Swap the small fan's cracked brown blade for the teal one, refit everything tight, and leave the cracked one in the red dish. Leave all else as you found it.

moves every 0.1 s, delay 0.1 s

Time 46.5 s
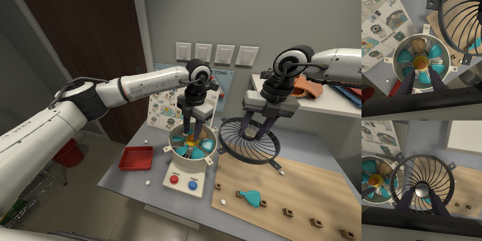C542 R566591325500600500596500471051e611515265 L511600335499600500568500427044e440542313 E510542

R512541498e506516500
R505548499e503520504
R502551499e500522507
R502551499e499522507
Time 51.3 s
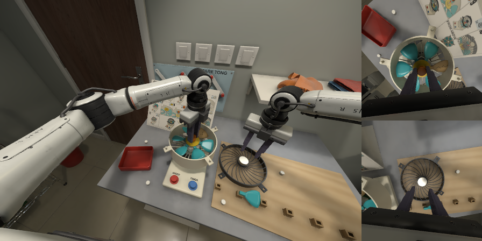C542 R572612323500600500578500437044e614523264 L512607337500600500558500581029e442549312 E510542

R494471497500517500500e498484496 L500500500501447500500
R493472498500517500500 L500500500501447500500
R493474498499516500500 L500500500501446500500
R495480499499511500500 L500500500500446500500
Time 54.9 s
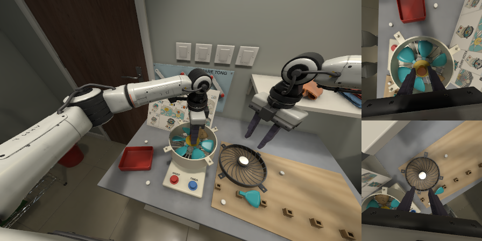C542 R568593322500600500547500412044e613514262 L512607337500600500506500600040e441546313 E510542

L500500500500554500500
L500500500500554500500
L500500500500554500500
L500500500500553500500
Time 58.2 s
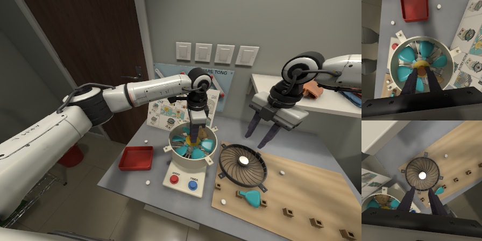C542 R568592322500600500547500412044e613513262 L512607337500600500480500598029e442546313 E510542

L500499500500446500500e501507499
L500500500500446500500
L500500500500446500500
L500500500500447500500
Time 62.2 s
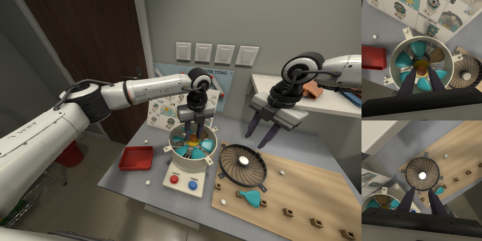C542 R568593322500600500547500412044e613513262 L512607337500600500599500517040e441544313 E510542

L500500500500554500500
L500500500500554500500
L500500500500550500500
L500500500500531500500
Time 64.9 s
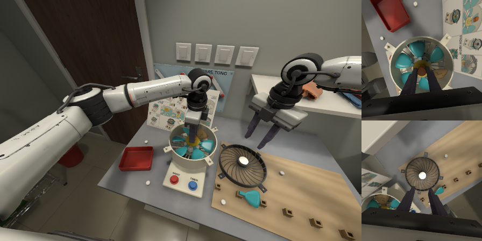C542 R568593322500600500547500412044e613514262 L512607337500600500521500598029e441546313 E510542

L500500500501446500500
L500500500500446500500
L500500500500446500500
L500500500500447500500
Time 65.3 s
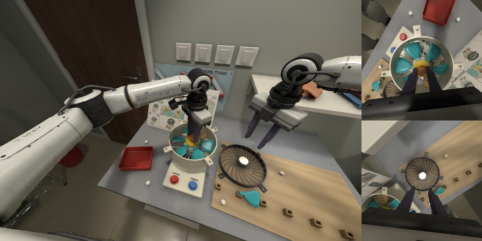C542 R568593322500600500547500412044e613514262 L512607337500600500443500582029e442547313 E510542

L500500500500447500500
L500500500500446500500
L500500500500446500500
L500500500500446500500
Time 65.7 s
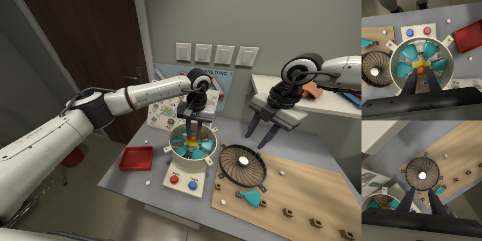C542 R568593322500600500547500412044e613514262 L512607337501600500401501515029e442549312 E510542

L500500500500446500500e502508499
L500500500500446500500
L500500500500446500500
L500500500500447500500
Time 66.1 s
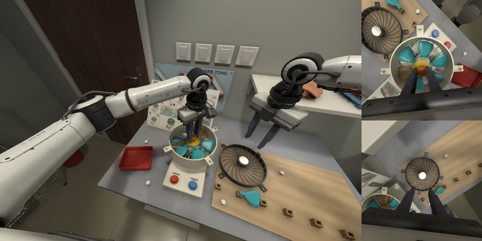C542 R568593322500600500547500412044e613514262 L512607337500600500422501437029e442551312 E510542

L500500500500450500512
L500500500500469500500
L500500500500489500500
hold
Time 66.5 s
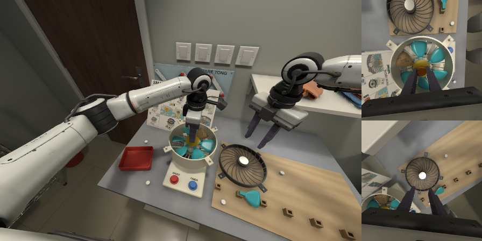C542 R568593322500600500547500412044e613513262 L512607337500600501478501402032e443553312 E510542

L501500499499504500500
L501500499499523500500
L500500500500543500500
L499500501501552500500
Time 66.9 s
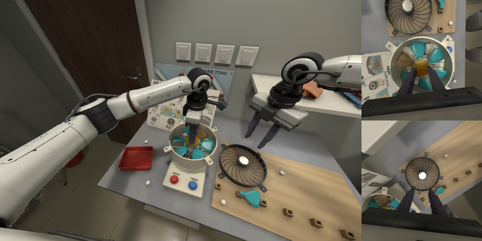C542 R568593322500600500547500412044e613514262 L512607337500600500465500406041e443553312 E510542

L500500500500554500500
L500500500500554500500
L500500500500554500500
L500500500500554500500
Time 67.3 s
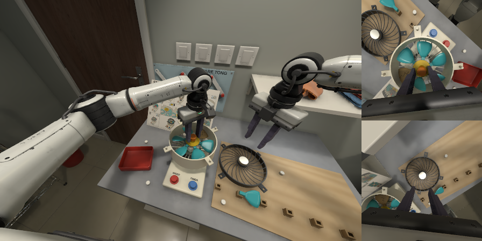C542 R568593322500600500547500412044e613514262 L512607337500600500408500460041e442550312 E510542

L500499500500553500500
L500500500500553500500
L500500500500554500500
L500500500500554500500
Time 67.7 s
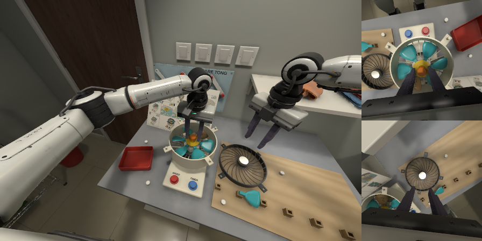C542 R568593322500600500547500412044e613514262 L512607337500600500408500540041e442548313 E510542

L500500500500554500500
L500500500500553500500
L500500500500553500500
L500500500500554500500
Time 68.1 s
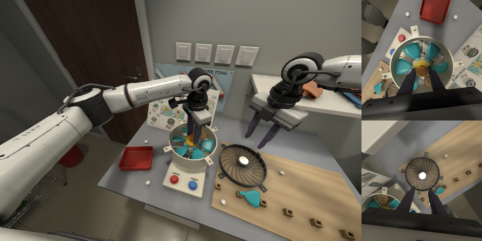C542 R568593322500600500547500412044e613514262 L512607337500600500466500594041e442546313 E510542

L500500500500554500500
L500500500500554500500
L500500500499553500500
L500500500499553500500
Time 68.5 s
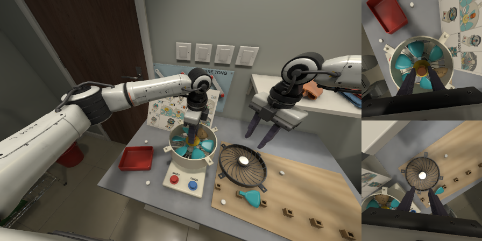C542 R568593322500600500547500412044e613514262 L512607337500600501546499589041e441545313 E510542

L500500500500554500500
L500500500501554500500
L500500500500554500500
L500500500500554500500
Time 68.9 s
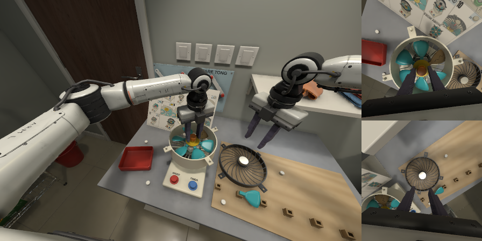C542 R568593322500600500547500412044e613514262 L512607337500600500596500527041e441544313 E510542

L500500500500553500500
L500500500500553501500
L500500501500550500500
L500500500500531500500
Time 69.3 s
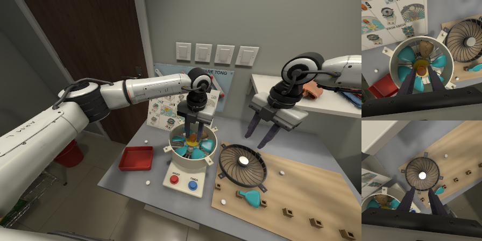C542 R568593322500600500547500412044e613514262 L512607337500600500586500448041e441543313 E510542

L499500500500511500500
hold
L500500500500499500460
hold
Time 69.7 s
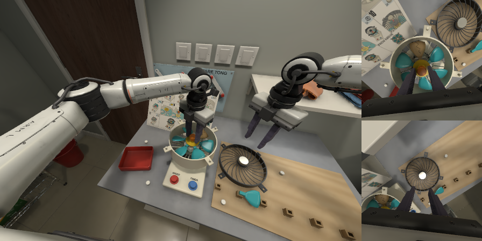C542 R568593322500600500547500412044e613514262 L512607337500600500568500426041e441542313 E510542

hold
hold
hold
hold
L501500500500478500500
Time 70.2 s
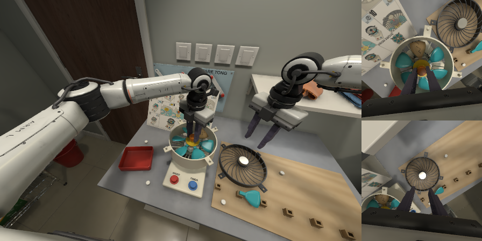C542 R568593322500600500547500412044e613514262 L512607337500600500568500427028e441542313 E510542

L501500500500455500500
L501500500500447500500
L500500500500446500500e501505500
L500500500500446500500
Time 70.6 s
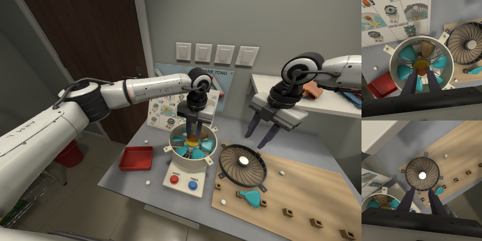C542 R568593322500600500547500412044e613514262 L512607337500600500596500472028e441543313 E510542

L500500500500447500500
L500500500500447500500
L500500500500446500500
L500500500500446500500
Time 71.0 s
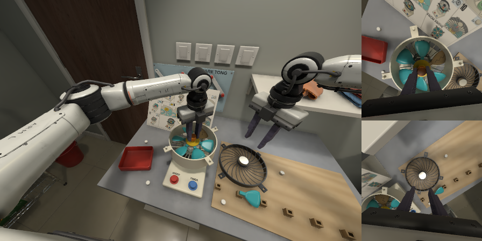C542 R568593322500600500547500412044e613513262 L512606337500600500586500551028e441544313 E510542

L500500500500446500500
L500500500500446500500
L500500500500446500500
L500500500500446500500
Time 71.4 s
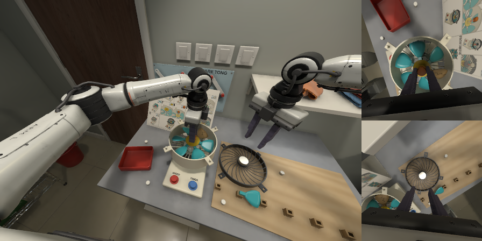C542 R568593322500600500547500412044e613513262 L512606337500600500521500598028e441545313 E510542

L500500500500446500500
L500500500500447500500
L500500500500447500500e501507499
L500500499500446500500
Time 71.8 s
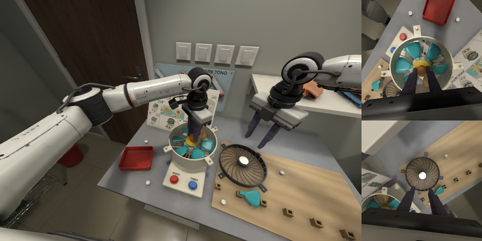C542 R568593322500600500547500412044e613513262 L512606337500600500443500582028e442546313 E510542

L500500499500446500500
L500500499500446500500
L500500499500446500500
L500500499500447500500
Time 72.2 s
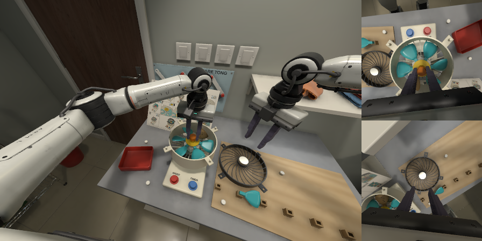C542 R568593322500600500547500412044e613513262 L512606337500600500401500514028e442549312 E510542

L500500499500447500500
L500500499500446500500
L501500499500446500500
L501500499500446500500
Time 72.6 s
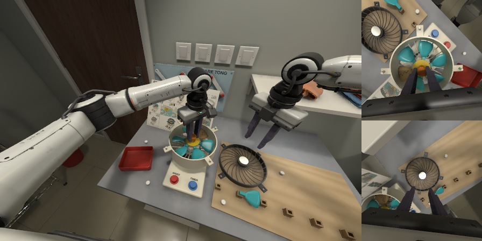C542 R568593322500600500547500412044e613513262 L512606337500600500422500438028e442551312 E510542

L501500499500450500512
L501500500500469500500
hold
hold
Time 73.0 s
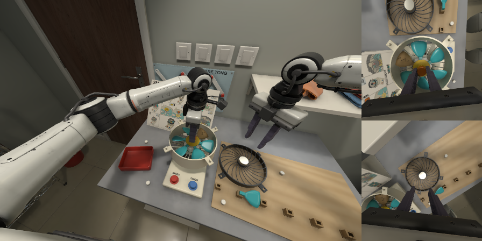C542 R568593322500600500547500412044e613513262 L512606337500600500478500402035e443552312 E510542

L500500500500504500500
L499499500500523500500
L499499500500543500500
L500500500500553500500
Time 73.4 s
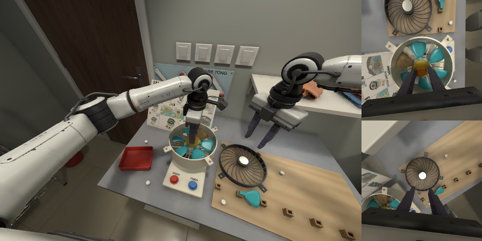C542 R568593322500600500547500412044e613513262 L512606337500600500465500406040e443552312 E510542

L500500500500554500500
L500500500500554500500
L500500500500555499500
L500500500500555500500
